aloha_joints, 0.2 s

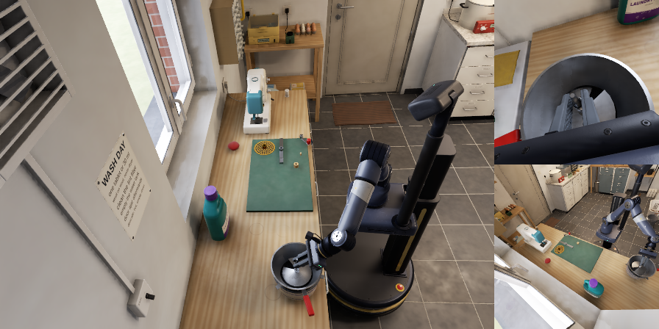R joints -68 40 77 -56 50 -89, 409 490 161, 74 12 -67, 17 -99 0, 16. Torso joints 511. Base. Camera 374 1144 1371, 19 -69 -70, -98 -16 -10
[-1.189, 0.690, 1.340, -0.983, 0.871, -1.547, 0.15, 0.511, 0.000, 0.000, 0.000]

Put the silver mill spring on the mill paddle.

[-1.190, 0.703, 1.349, -0.999, 0.859, -1.521, 0.00, 0.511, 0.000, 0.000, 0.000]
